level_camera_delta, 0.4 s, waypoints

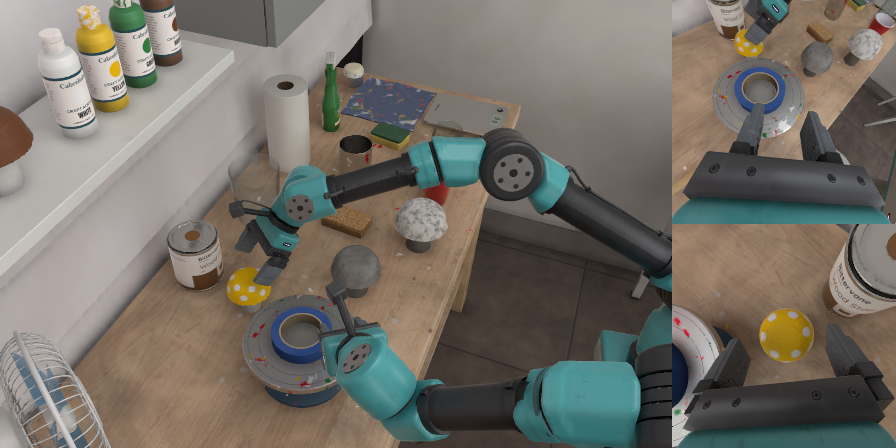R -166 949 922, -56 78 -29, -45 0 89, 94. L 9 843 659, -22 54 81, 97 1 25, 46. Camera 1070, 0 68 74, 100 0 0

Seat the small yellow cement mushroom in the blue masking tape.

R488549492
